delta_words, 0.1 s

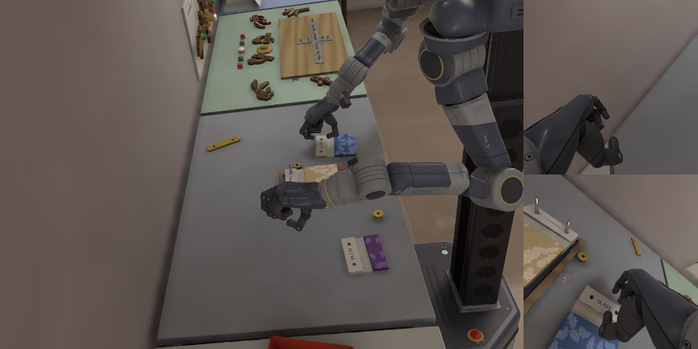R 57 913 1360, 4 100 -1, -99 4 10, 21, tips 17 22 107, 17 72 107, 7 44 74, -10 40 66, -21 39 59. L -73 781 866, -54 84 -4, 81 51 -28, 22, tips 16 -21 107, 17 -72 108, 6 -44 74, -10 -40 66, -22 -39 60. Base. Camera 944, -8 60 80, 99 14 0

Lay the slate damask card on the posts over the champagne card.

R down 5 near 1 tipright 1 close 1t500500500i500501500m500500501r500500500l500500500 L right 0 open 1t500500500i500500500m500500500r500500499l500500500 B500500500
